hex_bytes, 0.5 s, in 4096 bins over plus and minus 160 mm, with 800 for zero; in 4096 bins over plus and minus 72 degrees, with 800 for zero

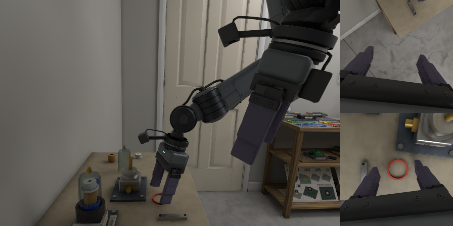R -14 314 504, -26 96 -11, -38 0 93, 75. L 129 91 279, -20 97 15, 61 0 79, 94. Base. Camera 344, 1 19 98, 100 -4 0

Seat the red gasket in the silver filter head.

7F480B88B7F58097FD33C800800800800800800000800800800
